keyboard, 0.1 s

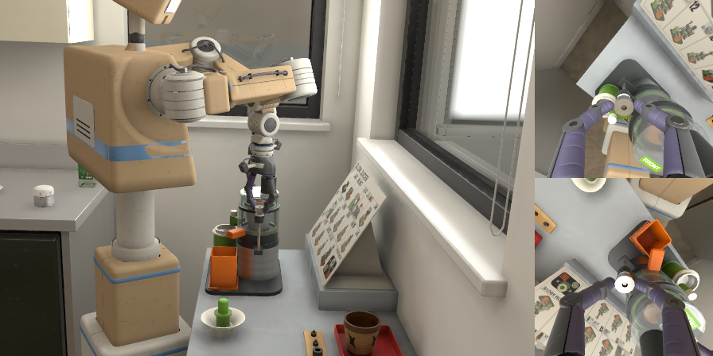R -1 509 1610, 0 100 0, -74 0 67, 26, tips 0 -21 146, 0 22 147. L -7 510 1808, 0 100 0, 74 0 -68, 27, tips 0 22 146, 0 -21 147. Base. Camera 1525, 1 26 97, 100 -4 0

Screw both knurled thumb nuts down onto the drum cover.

R> q12 z8 thumb 0 -1 0 index 0 1 0 L> q12 z6
